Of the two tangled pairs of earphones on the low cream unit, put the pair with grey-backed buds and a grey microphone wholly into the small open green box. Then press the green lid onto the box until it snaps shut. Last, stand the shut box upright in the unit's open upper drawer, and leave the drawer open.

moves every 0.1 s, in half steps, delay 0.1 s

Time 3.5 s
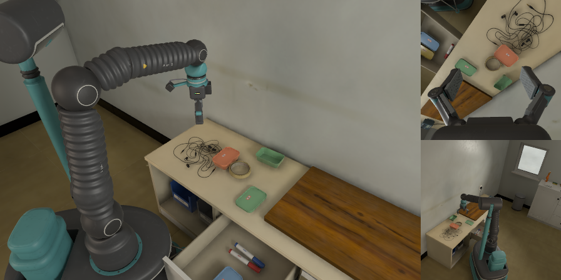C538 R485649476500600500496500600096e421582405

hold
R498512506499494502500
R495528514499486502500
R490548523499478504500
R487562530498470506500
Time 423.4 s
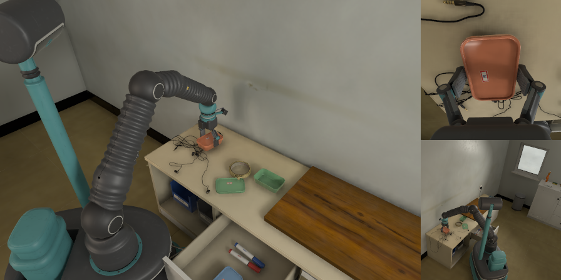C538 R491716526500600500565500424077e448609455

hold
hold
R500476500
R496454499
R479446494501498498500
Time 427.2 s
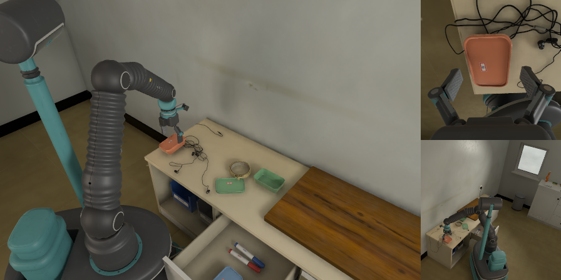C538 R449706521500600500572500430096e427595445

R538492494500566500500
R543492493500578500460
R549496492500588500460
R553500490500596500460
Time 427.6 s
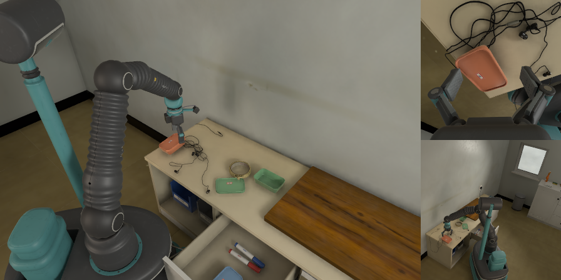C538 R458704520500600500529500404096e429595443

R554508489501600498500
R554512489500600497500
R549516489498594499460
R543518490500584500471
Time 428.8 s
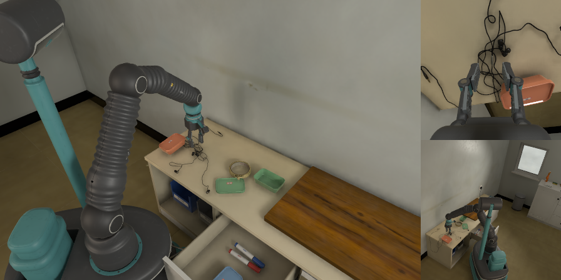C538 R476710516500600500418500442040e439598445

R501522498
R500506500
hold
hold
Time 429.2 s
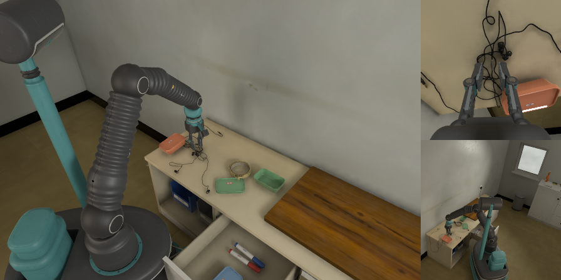C538 R476714516500600500417500444019e439599446

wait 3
R500500500
R500508500
R500518500
R500522500
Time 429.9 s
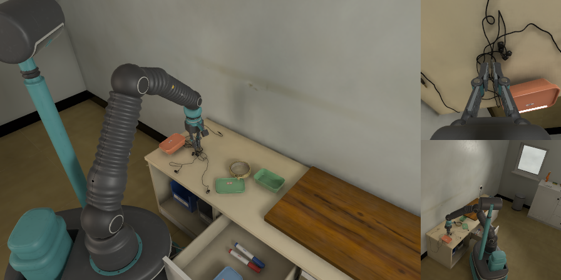C538 R476714516500600500417500444008e439599447

R500520500
hold
R501504498
hold
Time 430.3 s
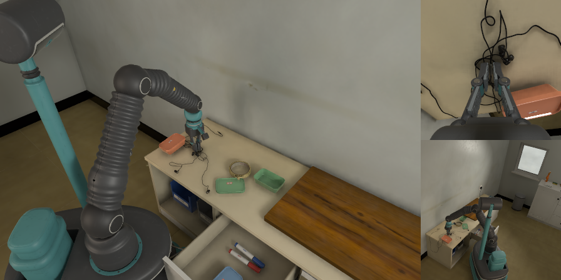C538 R476718516500600500417500444008e440601448

R500500500500500500495
hold
hold
hold
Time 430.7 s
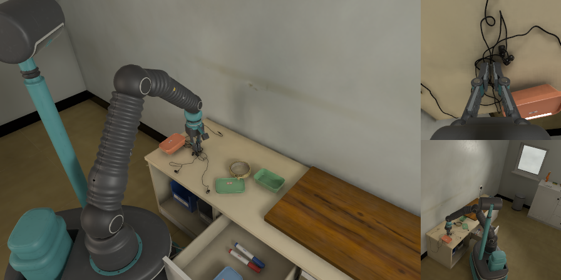C538 R476718516500600500417500444008e440601448

hold
hold
hold
hold
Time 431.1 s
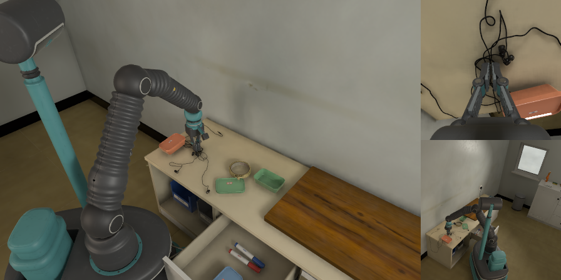C538 R476718516500600500417500444004e440601448

hold
hold
R504492498500510500500
R510484497500520500500
R514476495500528500500
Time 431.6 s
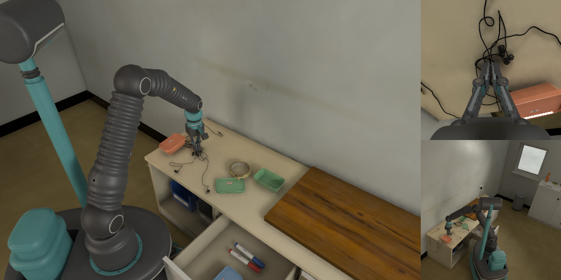C538 R477717516500600500415500448004e440601448

R516476495500532500500
R514478495500530500500
R510484497500522500500
R506490499500512500500
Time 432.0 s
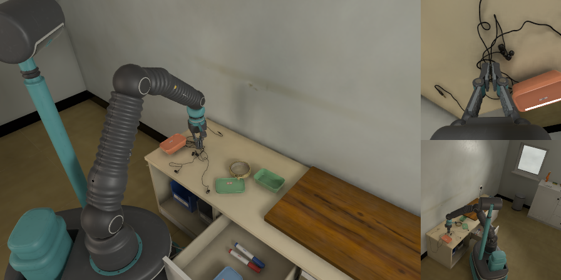C538 R479713515500600500406500467004e441599446

hold
hold
hold
hold
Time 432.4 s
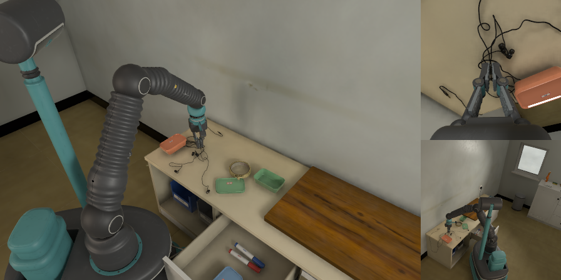C538 R480712515500600500405500470004e441599445

hold
R505498506500516500500
R511498516500534500500
R515496519500548500500
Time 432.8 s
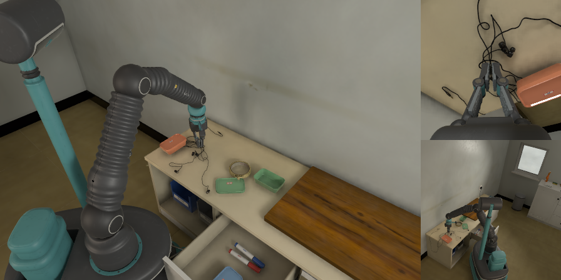C538 R481712516500600500403500477004e441599446

R518496519500554500500
R523496515500560500500
R527496514500566500500
R531496506500568500500
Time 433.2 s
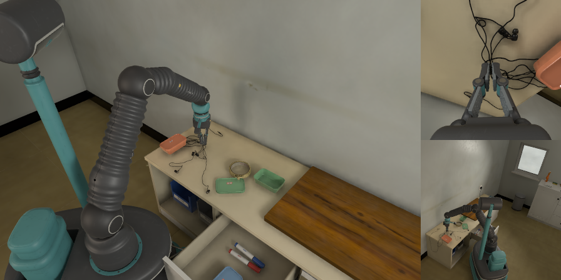C538 R485711520500600500402500518004e443602448

R531496499500568500500
R530496493500564500500
R527498488500558500500
R524500488500550500500
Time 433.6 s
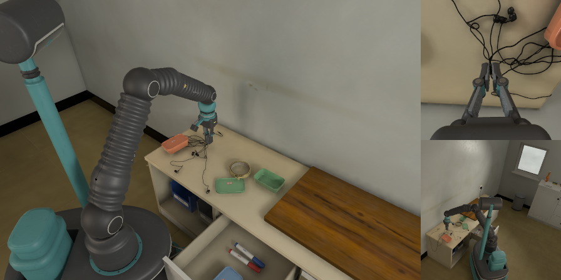C538 R491710519500600500421500561004e446603449

R521500489501542498500
R512500491500526500500
hold
R500498500
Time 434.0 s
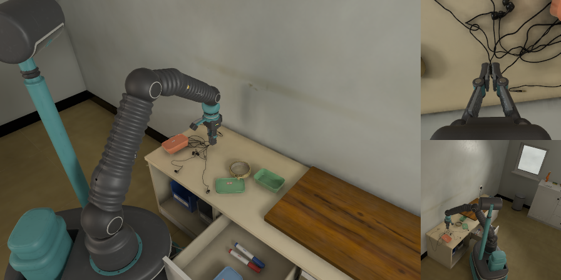C538 R495710517500600500439500579004e448604448

hold
hold
hold
R500500500
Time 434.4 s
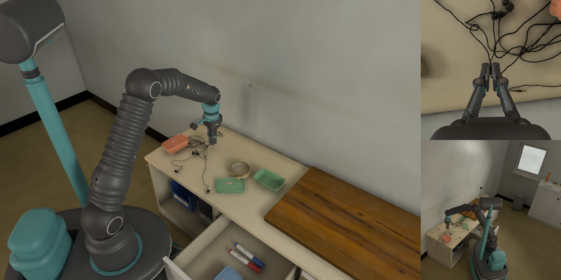C538 R495710517500600500439500579004e448604448

hold
hold
hold
hold
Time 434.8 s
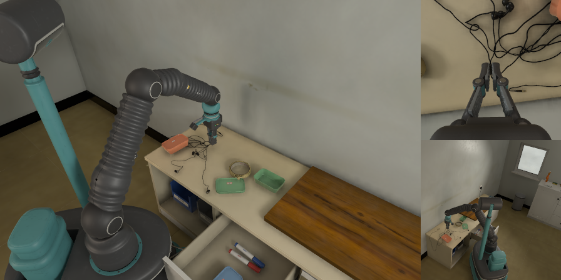C538 R495710517500600500439500579004e448604448

hold
hold
R493500510500498500500
R490500513500496500500
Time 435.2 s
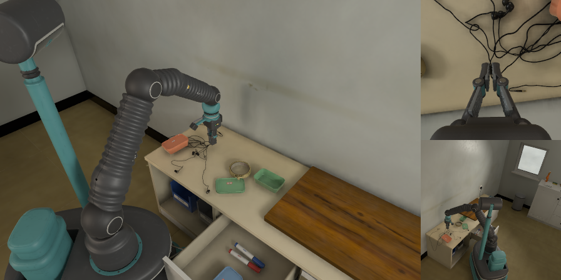C538 R495710517500600500439500579004e448604448

R509500485498494499500
R530498455500494500500
R522496469502494501500
R504498495500494500500
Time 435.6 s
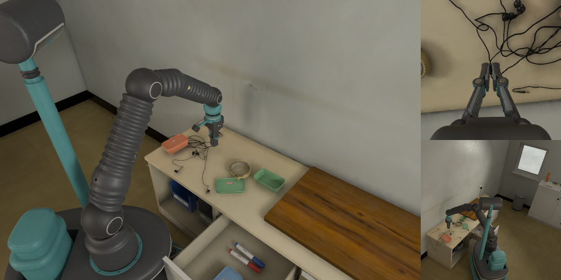C538 R497710513500600500436500577004e449603447

R512498481498494499500
R527498455500494500500
R520496467500494500500
R504500495500494500500
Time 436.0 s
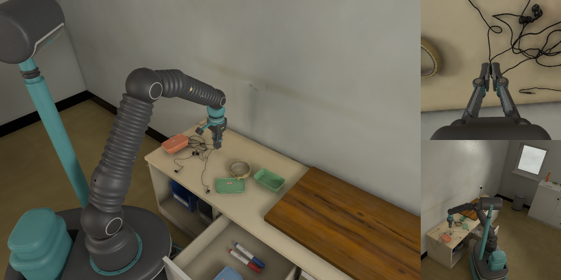C538 R501710508499600500432499574004e450602444

R512498484498494499500
R529498456500494500500
R520498467500494500500
R502498494500494500500
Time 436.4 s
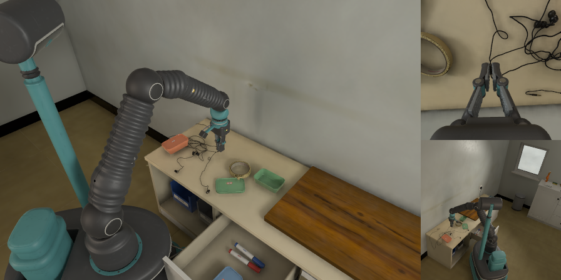C538 R504709503500600500429500570004e451601441

R511498483498494499500
R530496455500494500500
R526498459
R511498483
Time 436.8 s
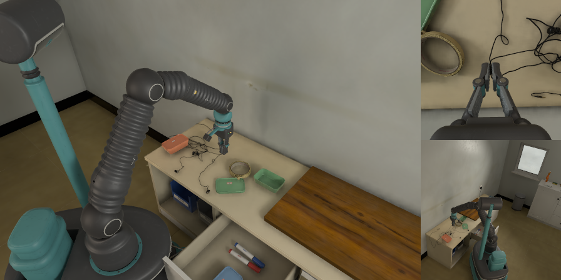C538 R508709497500600500426500567004e452600438

hold
hold
hold
hold
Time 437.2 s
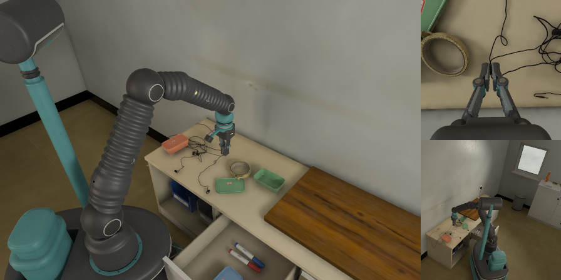C538 R508709497500600500426500567004e452599437

hold
hold
hold
hold
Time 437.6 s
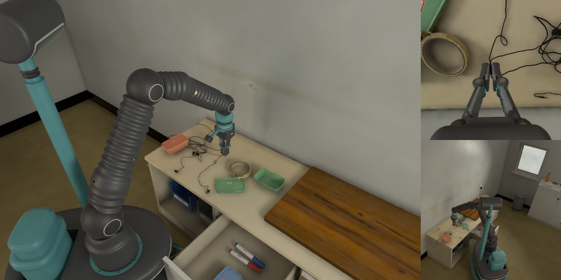C538 R508709497500600500426500567004e452599437

hold
hold
hold
hold
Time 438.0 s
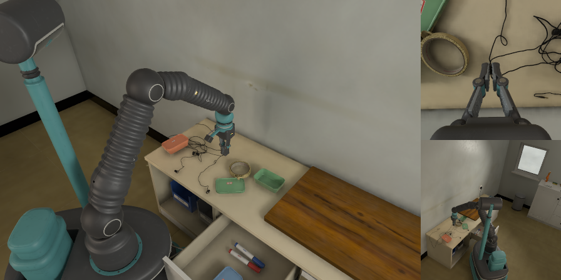C538 R508709497500600500426500567004e452599437

R491502505500492500500
R490502507500484500500
R522496484500480500500
R558490461500478500500
R542492472502478501500
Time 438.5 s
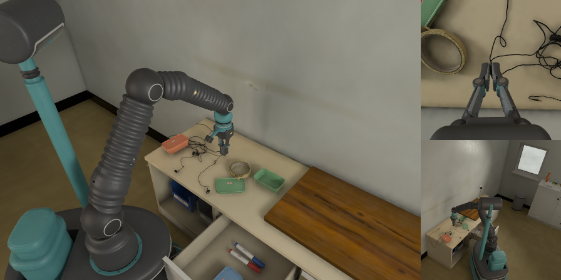C538 R509709496500600500420500560004e452599437

R509498495500480500500
R525496484500480497500
R558490461501478498500
R542492472500480500500
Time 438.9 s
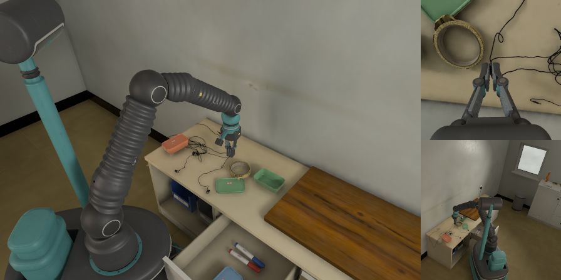C538 R516708492500600500412500547004e455600435

R509498495500480500500
R525496484498478499500
R556490460500480500500
R540492470500480500500
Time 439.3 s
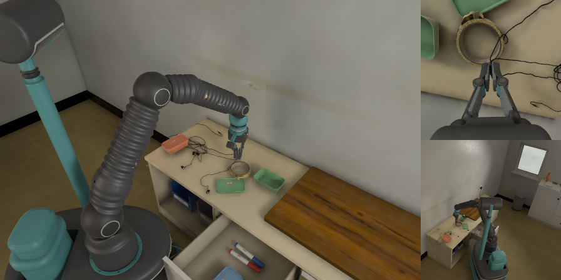C538 R523706487500600500405500533004e458600433

R509496495500480500500
R525494484498478499500
R559490459500480500500
R552492465
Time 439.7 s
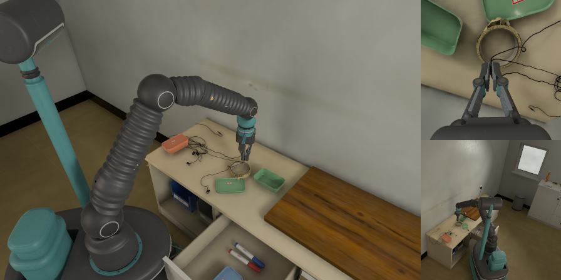C538 R530705482500600500402500518004e462601431

R521498486500496500500
hold
hold
hold
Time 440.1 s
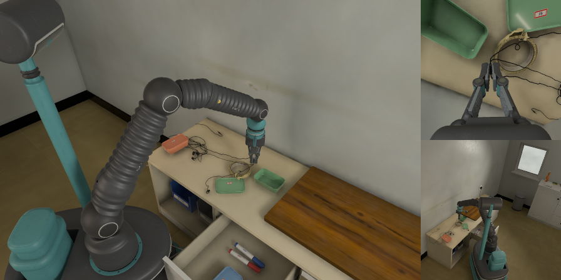C538 R537704477500600500401500513004e465603430

hold
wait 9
R495478504500494500500
R488456506500488500500
R483436509500482500500
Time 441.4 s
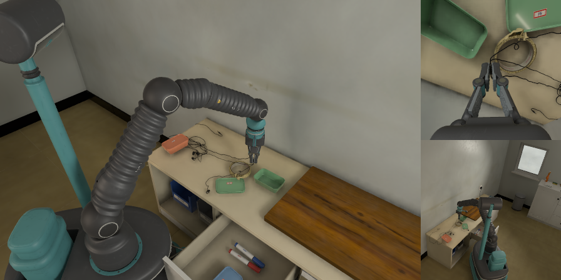C538 R536703478500600500401500511004e464602429

R483434509500480500500
R485438509500482500500
R489452504500486500500
R499460494500490500500
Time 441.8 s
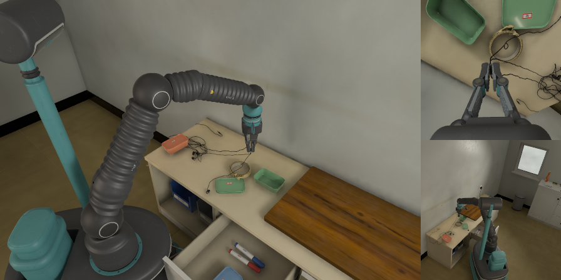C538 R533689480500600500400500498004e459598427

R507466485500492500500
R505490494500494500500
R496512505499496502500
R505492494499496502500
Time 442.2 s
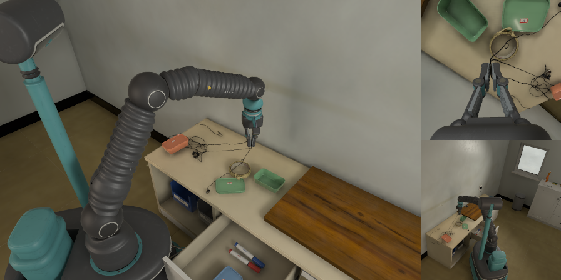C538 R533683478500600500400500492004e457597425

R515458474500496500500
R511470483501496498500
R499502502500496500500
R506490492
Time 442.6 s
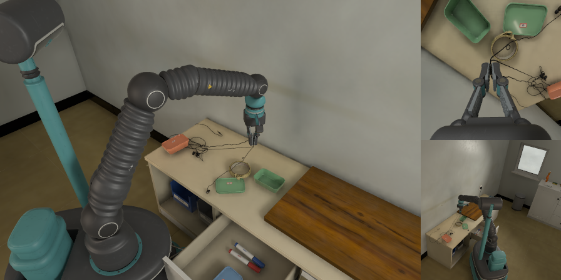C538 R535679476500600500401500489004e457596424

R516454472500496500500
R515456474
hold
R501500498
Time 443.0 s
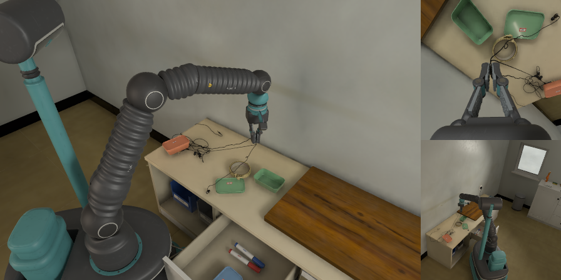C538 R536674472500600500401500487004e457595422

hold
hold
hold
hold
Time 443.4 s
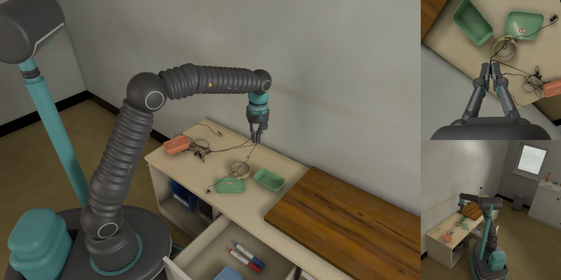C538 R537674472500600500401500487004e457595422

hold
hold
hold
hold
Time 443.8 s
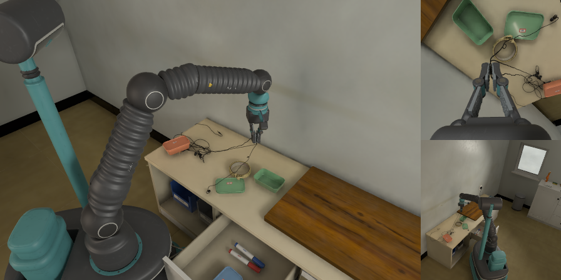C538 R537674472500600500401500487004e457595422

R488502519
R475504539
R461508558
R454508566
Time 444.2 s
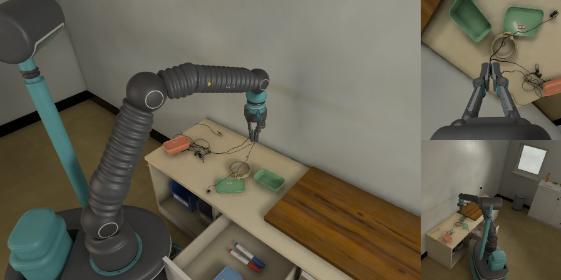C538 R534674476500600500401500487004e456595424

R452500572500498500500
R454490573502494501500
R457478573502488501500
R461466571502486501500
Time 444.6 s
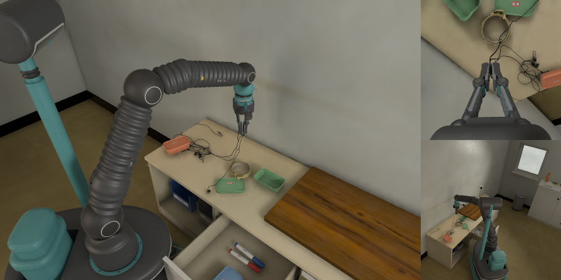C538 R525674491500600500401500485004e453596430

R462460566500484500500
R465462562500484500500
R471470551502488501500
R479476537502492501500
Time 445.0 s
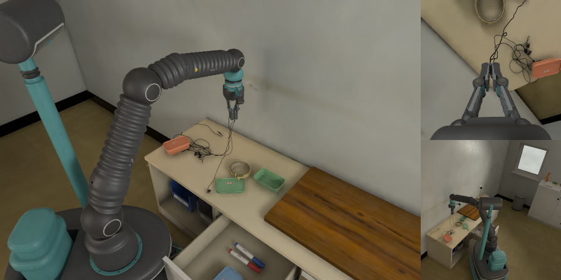C538 R517667505500600499403500474004e451598436

R483478519500494500500
R487472507
R502450507
R515436509
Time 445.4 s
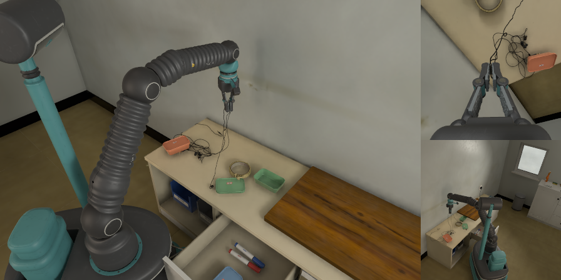C538 R513662510500600500405500470004e449598438

R508476503
R492518497
R499498502
R512454507
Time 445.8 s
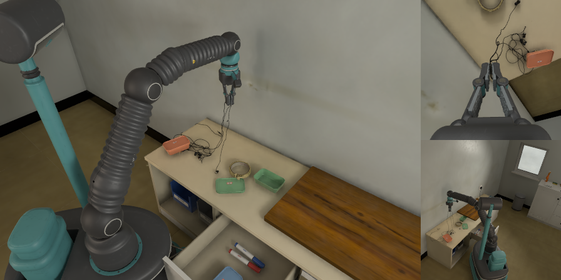C538 R514657511500600500405500470004e450599438

R505476504
R491518498
R499496502
R517450508
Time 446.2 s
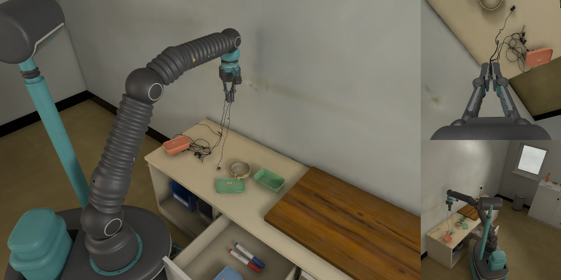C538 R514654512500600500405500470004e451599439

R517452508
R508482503
hold
hold
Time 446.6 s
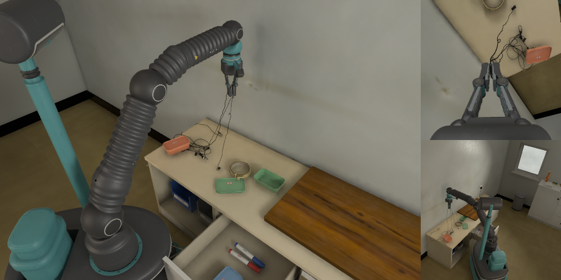C538 R516646513500600500405500470004e453602441

hold
hold
hold
hold
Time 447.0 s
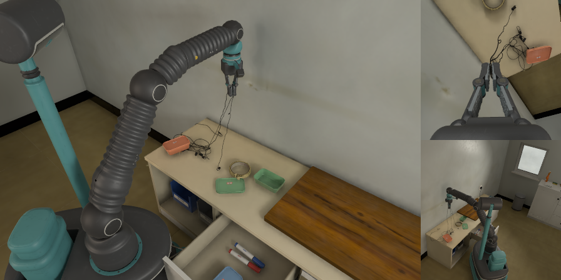C538 R516646513500600500405500470004e453602441

hold
hold
hold
hold
